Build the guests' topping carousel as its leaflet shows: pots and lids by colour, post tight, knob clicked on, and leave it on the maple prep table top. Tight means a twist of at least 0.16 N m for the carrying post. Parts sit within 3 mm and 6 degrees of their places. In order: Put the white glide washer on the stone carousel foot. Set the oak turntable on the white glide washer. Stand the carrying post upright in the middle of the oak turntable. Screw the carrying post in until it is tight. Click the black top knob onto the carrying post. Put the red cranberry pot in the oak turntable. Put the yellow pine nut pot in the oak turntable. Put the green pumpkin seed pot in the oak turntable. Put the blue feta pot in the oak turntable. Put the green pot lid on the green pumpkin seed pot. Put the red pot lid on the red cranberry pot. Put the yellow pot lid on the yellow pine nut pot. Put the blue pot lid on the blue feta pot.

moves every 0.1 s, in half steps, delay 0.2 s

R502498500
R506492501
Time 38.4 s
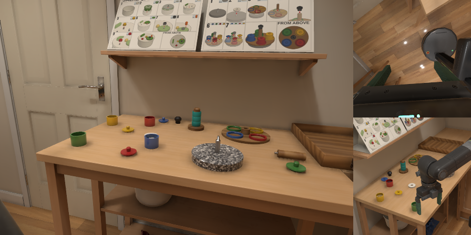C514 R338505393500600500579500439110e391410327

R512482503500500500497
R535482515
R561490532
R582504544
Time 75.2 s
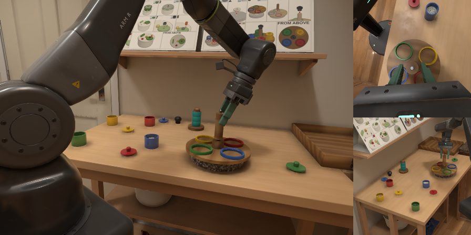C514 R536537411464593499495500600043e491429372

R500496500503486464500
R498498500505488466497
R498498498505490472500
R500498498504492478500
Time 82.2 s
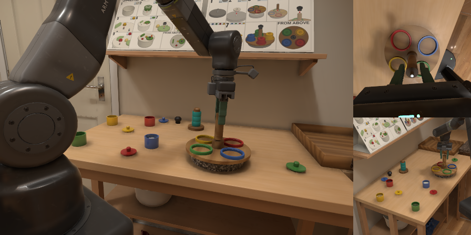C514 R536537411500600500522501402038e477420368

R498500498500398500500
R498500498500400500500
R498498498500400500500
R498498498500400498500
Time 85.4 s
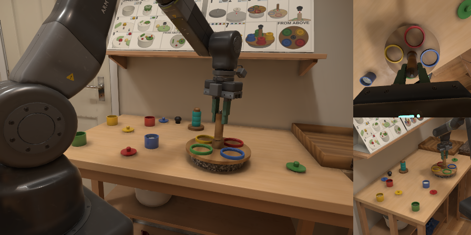C514 R536537411500600500544500410026e477421368

R500496500500600500500
R498496500500602500500
R498496500500602500500
R498496500500600500500
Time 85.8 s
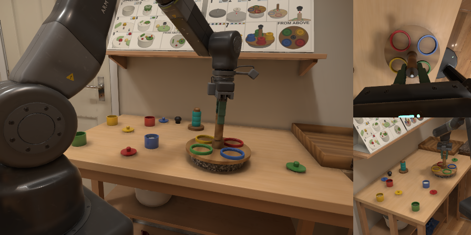C514 R536537411500600500469500405026e477421368

R498496498500600500500
R498496498500600500500
R498496498500600500500
R498496498500602500500
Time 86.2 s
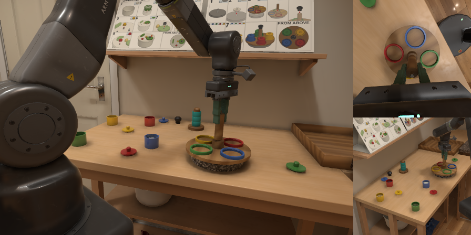C514 R536537411500600500417500444026e477420368

R498496498500602500500
R498496500500600500500
R498496500500592500500
R498496498500558500500
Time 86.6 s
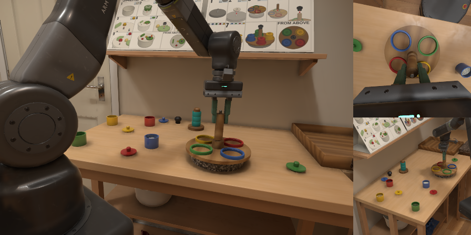C514 R536537411500600500402500518026e477421368

hold
R498496498500504500500
hold
hold
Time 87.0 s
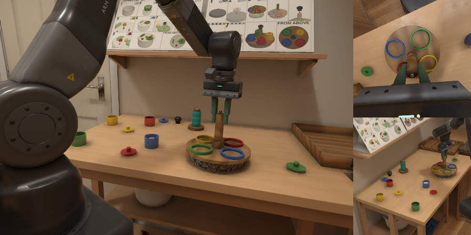C514 R536537411500600500414500551026e477421368

hold
hold
hold
R498494498
hold
hold
R498494498500500500512
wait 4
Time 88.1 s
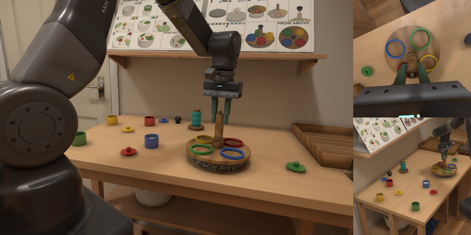C514 R536537411500600500414500551037e477420368

hold
R498500498500476500500
R498500498500436500500
R498498500500410500500
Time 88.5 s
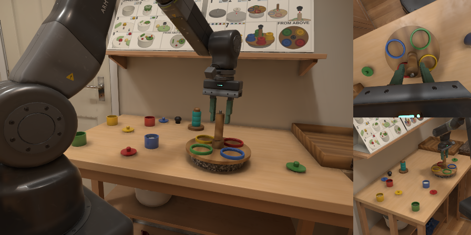C514 R536536411500600500413500549038e477420368

R498498500500400500500
R498498498500398500500
R498498498500400500500
R498498498500400500500
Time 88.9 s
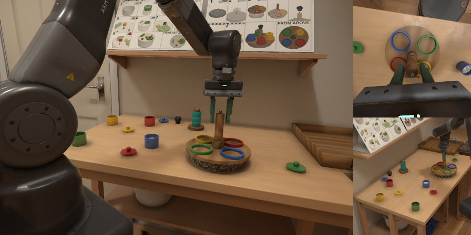C514 R536536411500600500401500483038e477420368

R498500500500400500500
R498500500500400500500
R498498498500400500500
R498498498500398500500
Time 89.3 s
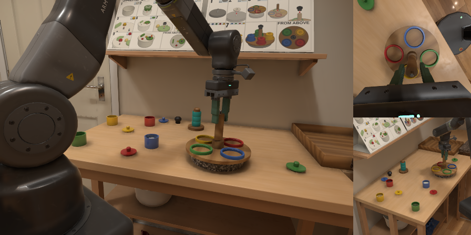C514 R536536411500600500440500420038e477420368

R498498498500398500500
R500498500500400500500
R500498498500400500500
R498500498500400500500
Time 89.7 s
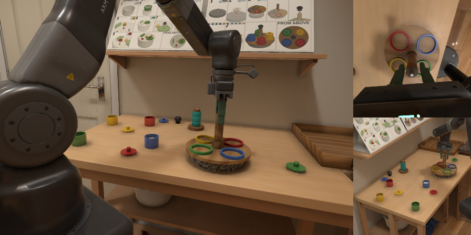C514 R536536411500600500513500401038e477420368

R498498498500400500500
R498498498500400500500
R498498498500400500500
R498500498500398500500
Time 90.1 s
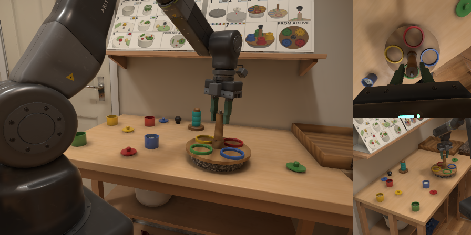C514 R536536411500600500578500437038e477420368

R498498500500398500500
R498498500500400500500
R498498498500400498500
R498498498500400498500
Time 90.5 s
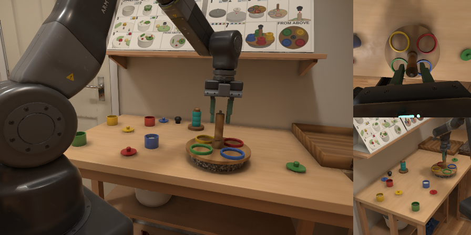C514 R536536411499600500600501509038e477421368

R498498498500400500500
R498500498500422500500
R498500498500462500500
hold
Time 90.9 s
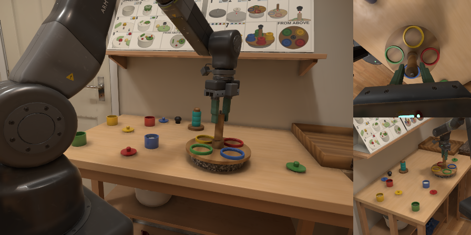C514 R536536411500600500567500574038e477420368

hold
R500498500500502500475
hold
hold
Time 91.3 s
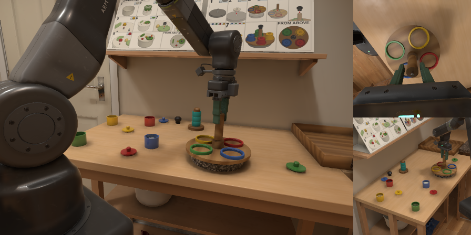C514 R536536411500600500560500580038e477421368

hold
hold
hold
R498498498500522500490
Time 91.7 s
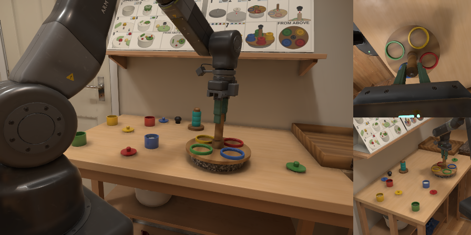C514 R536536411499600499560501580026e477421368

R498498498500562500490
R498498498500592500490
R498498498500600500500
R498498498500600500500
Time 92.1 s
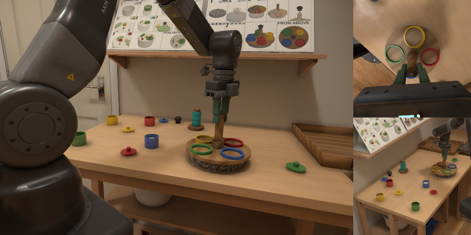C514 R536536411499600500587501549026e477421368

R498498498500600500500
R498498498500602500500
R498498498500602500500
R498498498500600500500
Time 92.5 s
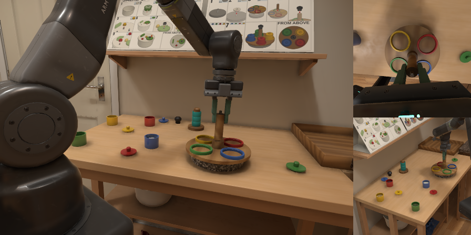C514 R536536411499600500594501466026e477420368

R498498498500600500500
R498498498500600500500
R498498498500600500500
R498498498500600500500
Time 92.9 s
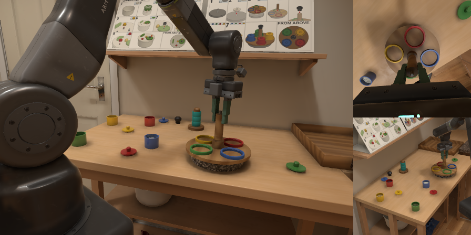C514 R536536411500600501553501415026e477420368

R498498498500602500500
R498498498500602500500
R498498498500600500500
R498498498500600500500
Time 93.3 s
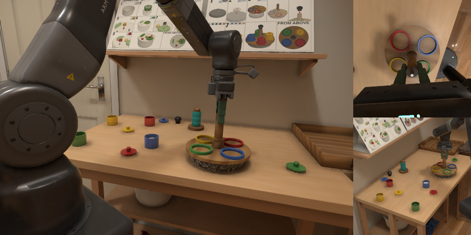C514 R536537411500600501479501402026e477420368

R498498498500600500500
R498498498500600500500
R498498498500602500500
R498496498500602500500
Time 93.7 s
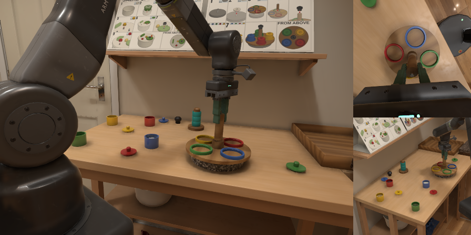C514 R536537411501600500417501444026e477420368

R498496498500600502500
R498496498500600502500
R498496498500600500500
R498496498500578500500
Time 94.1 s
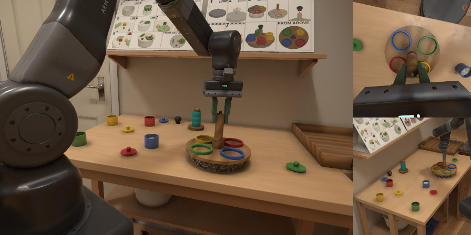C514 R536537411500600500401500517026e477420368

R498496498500538500500
hold
hold
R498496498500500500512
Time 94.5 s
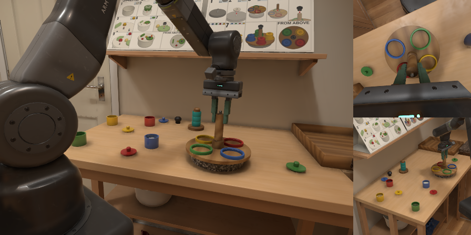C514 R536537411500600500414500551026e477420368

hold
hold
hold
R498500500500492500500
R498500500500456500500
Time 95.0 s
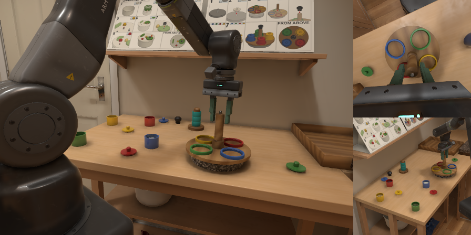C514 R536536411500600500414500551038e477420368

R498500498500418500500
R498500498500400500500
R500498498500396500500
R500498500500396500500
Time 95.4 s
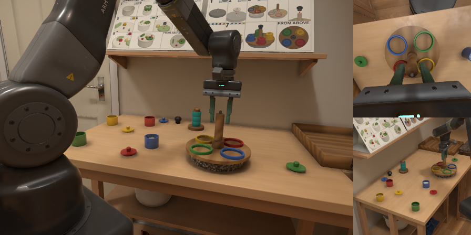C514 R536536411500600500401500511038e477420368

R498498500500396500500
R498498498500396500500
R498498498500396500500
R498500498500396500500
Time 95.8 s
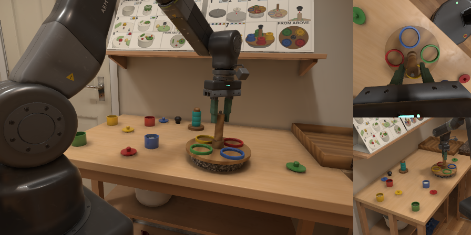C514 R536536411500600500429500429038e477420368

R498500500500396500500
R498498498500398500500
R498498498500398500500
R498498498500396500500
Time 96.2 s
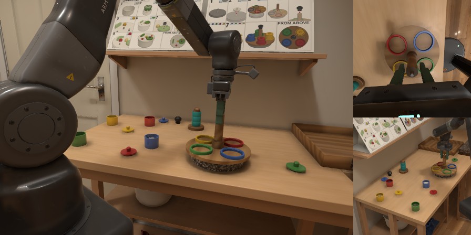C514 R536536411500600500500500400038e477420368

R498498500500396500500
R498498500500396500500
R498498498500396500500
R498498498500396500500
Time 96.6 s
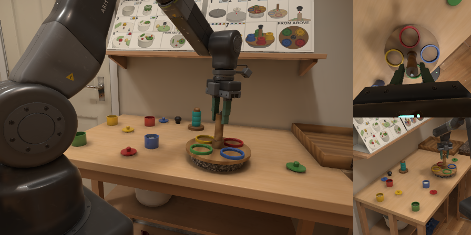C514 R536536411500600500571500430038e477420368

R498498498500396500500
R498500498500396500500
R498500498500398500500
R498498498500398500500
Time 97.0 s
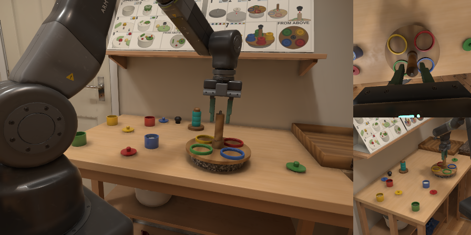C514 R536536411500600500600500492038e477420368

R498498498500396500500
R500498500500396500500
R500498500500396500500
R498498498502396500500
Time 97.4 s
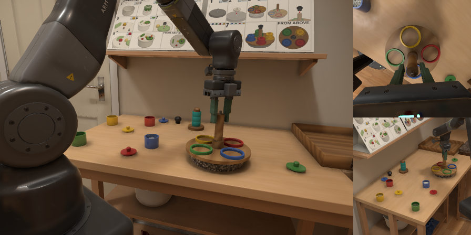C514 R536536411499600500576501565038e477421368

R498498498502396500500
R498498498500396498500
R498500500500396498500
R498500500500398500500
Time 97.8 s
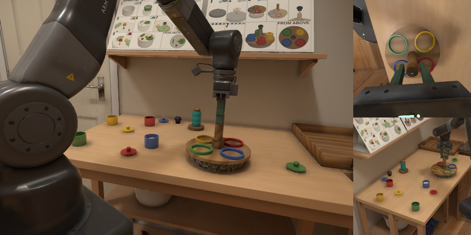C514 R536536411500600500508500600038e477420368

R498498498500404500500
R498498498500440500500
R498498498500480500500
hold
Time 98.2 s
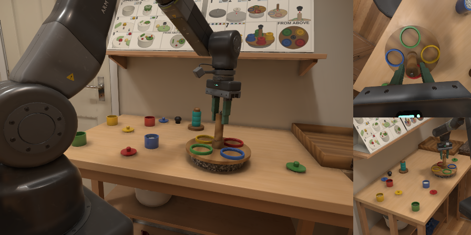C514 R536536411500600500440501580038e477420368

R500498498500500500475
R498498498
hold
hold
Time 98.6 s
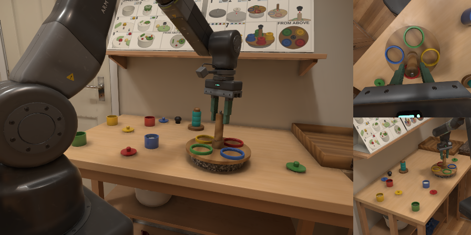C514 R536536411500600499437501577038e477420368

hold
hold
R498500498502508500490
R498500500502542500490
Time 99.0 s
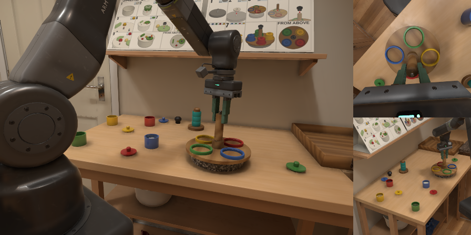C514 R536536411500600499437501577026e477420368

R498500500500580500490
R498500498500596500500
R498500498500600500500
R498498498500600500500
